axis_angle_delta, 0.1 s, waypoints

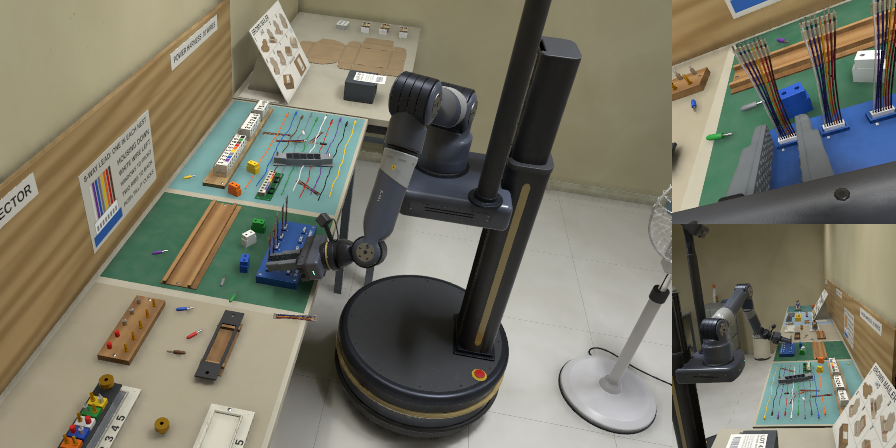R 415 471 44, 94 1 -33, 0 -100 -4, 22. Base. Camera 165 1489 922, 9 -80 -59, -98 -17 8

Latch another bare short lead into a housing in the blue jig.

position: -0.4 0.1 0.2; rotation: -0.07 0.99 0.08 0.7
base: 0.0 0.0 0.0
